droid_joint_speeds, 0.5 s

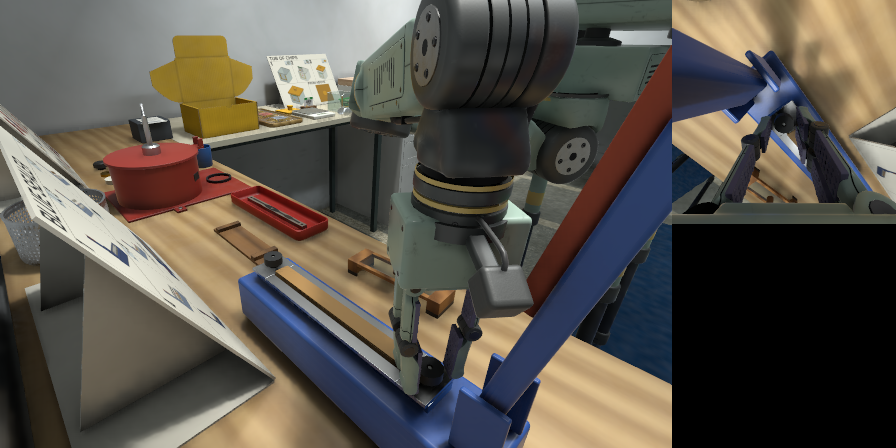R joints 28 105 -79 83 -77 103 3, 765 141 910, 0 0 -100, 82 -58 1, 31. Torso joints 553. Base. Camera 979 268 1161, -57 -69 -46, -77 64 0

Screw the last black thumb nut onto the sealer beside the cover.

[0.00, 0.03, -0.05, -0.01, 0.05, -0.05, 1.16, 0.89, 0.002, 0.000, 0.000, 0.000]
